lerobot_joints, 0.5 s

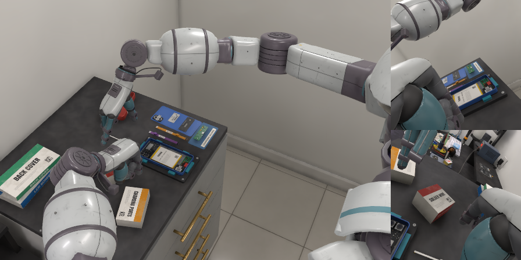R joints 94 28 -69 68 101 -67 -51, 851 -41 958, 1 6 -100, 14 99 6, 83, tips 22 -13 152, 22 127 154, 9 54 93. L joints 98 48 -84 92 127 -55 -59, 698 83 977, -9 -28 -96, -3 96 -28, 0, tips 29 -55 100, 26 -60 154, 9 -54 93. Torso joints 478. Base. Camera 218 628 1911, 32 -60 -73, -88 -47 0
{"right_j1.pos": 94.3, "right_j2.pos": 27.9, "right_j3.pos": -69.3, "right_j4.pos": 68.0, "right_j5.pos": 100.7, "right_j6.pos": -66.7, "right_j7.pos": -51.1, "right_grip.pos": 70, "right_thumb_x.pos": 21.9, "right_thumb_y.pos": -12.7, "right_thumb_z.pos": 152.1, "right_index_x.pos": 22.0, "right_index_y.pos": 127.3, "right_index_z.pos": 153.6, "right_middle_x.pos": 8.8, "right_middle_y.pos": 54.4, "right_middle_z.pos": 92.8, "left_j1.pos": 98.3, "left_j2.pos": 47.6, "left_j3.pos": -83.8, "left_j4.pos": 92.4, "left_j5.pos": 127.3, "left_j6.pos": -55.3, "left_j7.pos": -59.5, "left_grip.pos": 0, "left_thumb_x.pos": 29.3, "left_thumb_y.pos": -54.6, "left_thumb_z.pos": 99.8, "left_index_x.pos": 25.7, "left_index_y.pos": -60.0, "left_index_z.pos": 153.7, "left_middle_x.pos": 8.6, "left_middle_y.pos": -54.4, "left_middle_z.pos": 93.1, "t1.pos": 477.7, "forward.pos": 0.0, "left.pos": 0.0, "turn_left.pos": 0.0}

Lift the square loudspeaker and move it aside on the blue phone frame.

{"right_j1.pos": 92.5, "right_j2.pos": 30.8, "right_j3.pos": -67.7, "right_j4.pos": 73.2, "right_j5.pos": 101.8, "right_j6.pos": -66.1, "right_j7.pos": -50.6, "right_grip.pos": 66, "right_thumb_x.pos": 21.6, "right_thumb_y.pos": -8.2, "right_thumb_z.pos": 153.7, "right_index_x.pos": 21.9, "right_index_y.pos": 123.2, "right_index_z.pos": 154.9, "right_middle_x.pos": 8.8, "right_middle_y.pos": 54.4, "right_middle_z.pos": 92.9, "left_j1.pos": 98.3, "left_j2.pos": 47.6, "left_j3.pos": -83.9, "left_j4.pos": 92.6, "left_j5.pos": 127.2, "left_j6.pos": -55.3, "left_j7.pos": -59.3, "left_grip.pos": 0, "left_thumb_x.pos": 29.4, "left_thumb_y.pos": -55.1, "left_thumb_z.pos": 99.8, "left_index_x.pos": 25.6, "left_index_y.pos": -60.2, "left_index_z.pos": 154.0, "left_middle_x.pos": 8.3, "left_middle_y.pos": -54.2, "left_middle_z.pos": 92.5, "t1.pos": 477.7, "forward.pos": -0.1, "left.pos": -0.1, "turn_left.pos": 0.0}
